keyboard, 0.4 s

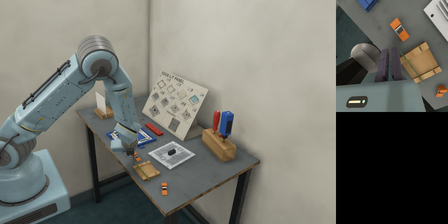R -137 621 875, -2 90 43, 99 -4 13, 7. Base. Camera 1481, 2 43 90, 100 -4 0

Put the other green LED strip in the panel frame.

> d16 r8 s41 k1 q15 j1 z2
